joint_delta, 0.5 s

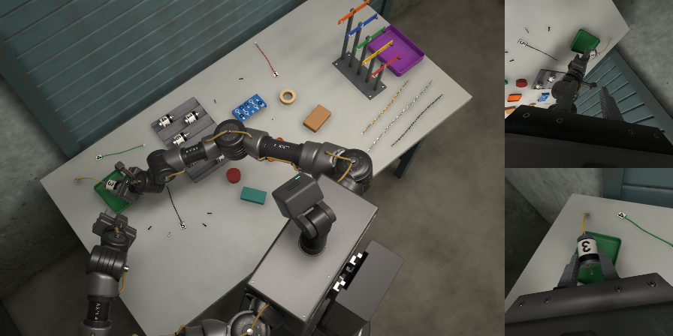R joints 78 -6 -93 52 -38 -35 -65, 745 88 91, 70 22 -68, 28 -96 -2, 35. L joints 99 50 -78 119 -66 -10 73, 582 200 316, 57 -43 -71, 82 20 54, 41. Torso joints 726. Base. Camera -69 370 1819, 25 -32 -92, -83 -56 -3

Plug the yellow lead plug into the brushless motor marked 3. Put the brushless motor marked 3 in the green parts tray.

R447472453412591539453465 L500500500501500500500500 B500500500
